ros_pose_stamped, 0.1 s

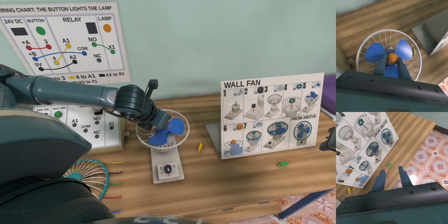R 519 -171 218, 61 -1 -79, -1 -100 0, 36. L 405 285 152, 57 1 -82, 2 -100 0, 29. Base. Head 34 41. Camera 98 47 542, 62 43 -66, 57 -82 0
right_pose: {position: {x: 0.5187, y: -0.1708, z: 0.2177}, orientation: {x: 0.946, y: -0.006, z: 0.324, w: 0.003}}
right_gripper: {position: 0.0361}
left_pose: {position: {x: 0.4050, y: 0.2846, z: 0.1524}, orientation: {x: -0.954, y: -0.008, z: -0.300, w: 0.005}}
left_gripper: {position: 0.0287}
base: {forward: 0.0000, left: 0.0000, turn_left: 0.000}
head: {pan: 0.601, tilt: 0.720}

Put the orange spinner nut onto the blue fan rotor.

right_pose: {position: {x: 0.5190, y: -0.1704, z: 0.2177}, orientation: {x: 0.946, y: -0.006, z: 0.324, w: 0.003}}
left_pose: {position: {x: 0.4067, y: 0.2856, z: 0.1514}, orientation: {x: -0.954, y: -0.012, z: -0.299, w: 0.006}}
left_gripper: {position: 0.0457}
base: {forward: -0.0001, left: 0.0001, turn_left: 0.000}
